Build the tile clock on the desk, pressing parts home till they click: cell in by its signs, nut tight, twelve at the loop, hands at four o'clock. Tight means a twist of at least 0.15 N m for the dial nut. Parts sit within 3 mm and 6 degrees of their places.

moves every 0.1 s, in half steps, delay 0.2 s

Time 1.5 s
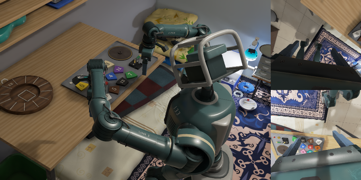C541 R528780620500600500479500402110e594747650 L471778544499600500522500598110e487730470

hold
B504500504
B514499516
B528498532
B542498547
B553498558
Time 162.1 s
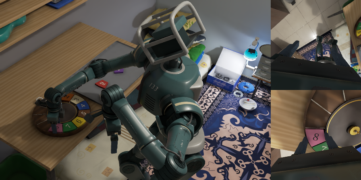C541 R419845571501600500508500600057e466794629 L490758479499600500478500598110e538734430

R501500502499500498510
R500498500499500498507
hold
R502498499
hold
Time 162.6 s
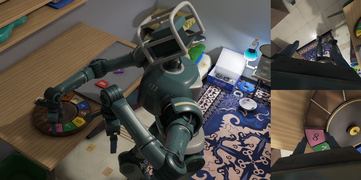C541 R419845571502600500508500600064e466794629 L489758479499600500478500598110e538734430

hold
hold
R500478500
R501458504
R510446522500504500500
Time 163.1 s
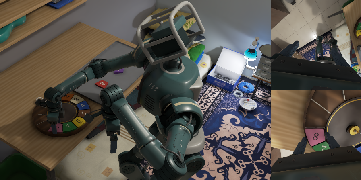C541 R419845571502600500508500600064e466794629 L489758479499600500478500598110e538734430

R523452545500508500500
R539468575500512500500
R551490598500514500500
R559500613500516500500
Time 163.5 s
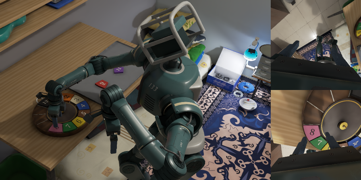C541 R422835576501600500510500599064e466791635 L489758479499600500478500598110e538734430

R559500613500516500500
R559500613499516498500
R559502613501516497500
R559502614502516499500
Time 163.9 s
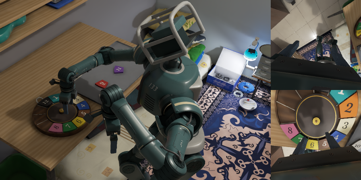C541 R433833598500600500521500598064e477790657 L489758479499600500478500598110e538734430

R561500614500516500500
R561500612500516500500
R559500613500516500500
R558498615500516500500
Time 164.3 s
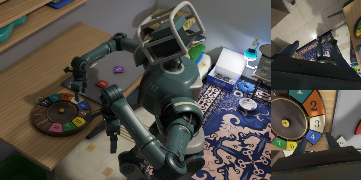C541 R445834622500600500533500595064e495779678 L489758479499600500478500598110e538734430

R557498613500518500500
R559498614502518499500
R558500611500516500500
R547516593500512500500
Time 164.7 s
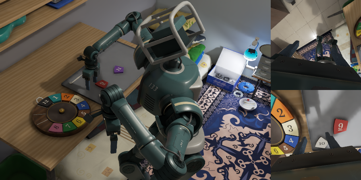C541 R458834645500600500544500590064e512752689 L490758479499600500478500598110e538734430

R535534570500510500500
R518546538
R507546512
R500534500
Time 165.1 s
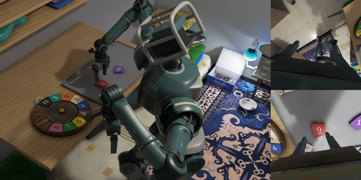C541 R468837664500600500552500585064e520734688 L490758479499600500478500598110e538734430

R500518500
hold
hold
hold
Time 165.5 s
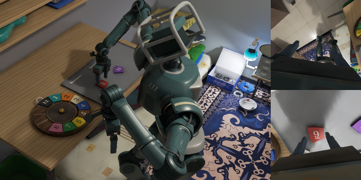C541 R469844666500600500553500585064e518737688 L489758479499600500478500598110e538734430

R500510500
R502522499
R504528499
R502524499
R500514500
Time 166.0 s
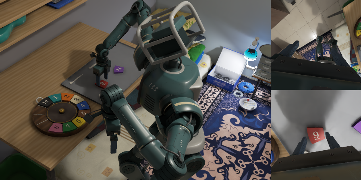C541 R469846666500600500553500585064e518739689 L490758479499600500478500598110e538734430

hold
hold
R500498500502500499460
R500498500500500500460
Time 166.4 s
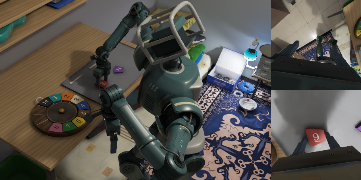C541 R469850666500600500553500585064e517741689 L489758479499600500478500598110e538734430

R500500500500500500460
R501500502500500500490
R500500500500500500490
R500500500500500500490
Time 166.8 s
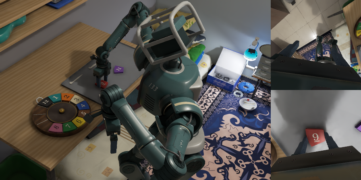C541 R469850666500600500553500585057e517741689 L490758479499600500478500598110e538734430

hold
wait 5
R500480500
R499458498
R492438490
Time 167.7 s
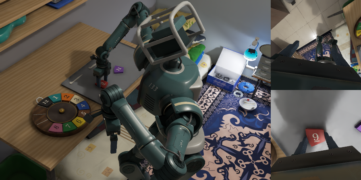C541 R469849666500600500553500585057e517741689 L489758479499600500478500598110e538734430

R483430478500502500500
R470438460
R456454439
R442476419
